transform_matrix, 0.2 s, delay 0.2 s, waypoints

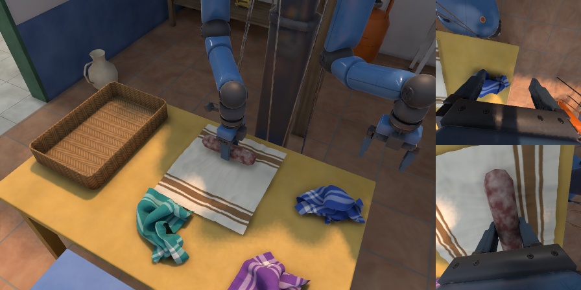R 360 -2 42, 0 0 -100, -100 2 0, 45. L 277 413 156, 0 0 -100, 0 100 0, 94. Base. Camera 1006 291 810, -61 -32 -72, -48 88 2
right matrix: -0.023 -1.000 0.003 0.360 -1.000 0.023 0.000 -0.002 0.000 -0.003 -1.000 0.042; gripper: 0.045
left matrix: -1.000 0.000 0.000 0.277 0.000 1.000 0.000 0.413 0.000 0.000 -1.000 0.156; gripper: 0.094
base: 0.000 0.000 0.000

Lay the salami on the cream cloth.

right matrix: 0.000 -1.000 0.006 0.357 -1.000 0.000 0.000 0.000 0.000 -0.006 -1.000 0.030; gripper: 0.041
left matrix: -1.000 0.000 0.000 0.277 0.000 1.000 0.000 0.413 0.000 0.000 -1.000 0.157
base: 0.000 -0.001 0.000
